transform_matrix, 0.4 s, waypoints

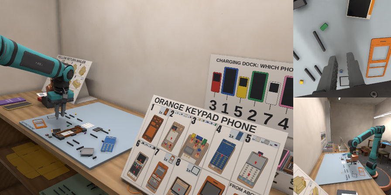R 514 217 64, 0 19 -98, -99 16 3, 17. Base. Camera -113 -776 496, 77 57 -28, 61 -79 5
matrix: -0.163 -0.987 0.002 0.514 -0.969 0.161 0.185 0.217 -0.183 0.029 -0.983 0.064; gripper: 0.017
base: 0.000 0.000 0.000

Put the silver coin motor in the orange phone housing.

matrix: -0.223 -0.975 -0.002 0.540 -0.975 0.223 -0.004 0.288 0.005 0.001 -1.000 0.050
